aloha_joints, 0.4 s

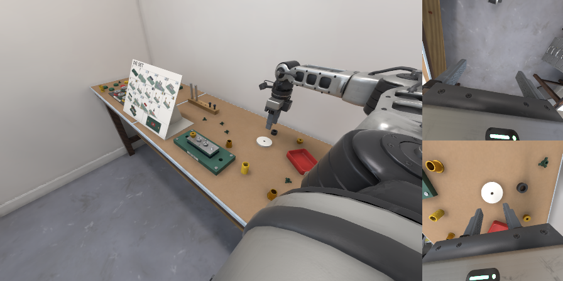R joints 97 97 -103 78 -90 85 -21, 300 -632 894, 0 0 -100, 3 -100 0, 45. L joints 134 35 -113 86 124 -97 46, 449 187 1144, 0 0 -100, 0 100 0, 110. Torso joints 382. Base. Head -46 40. Camera 99 -61 1265, 53 -55 -64, -72 -70 0
[2.332, 0.616, -1.969, 1.500, 2.166, -1.696, 0.799, 1.00, 1.700, 1.689, -1.790, 1.355, -1.564, 1.475, -0.361, 0.41, 0.382, 0.000, 0.000, 0.000, -0.800, 0.700]

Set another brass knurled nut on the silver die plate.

[2.331, 0.617, -1.970, 1.502, 2.164, -1.694, 0.799, 1.00, 1.767, 1.753, -1.973, 1.081, -1.505, 1.369, -1.334, 0.41, 0.383, 0.000, 0.000, 0.000, -0.799, 0.700]
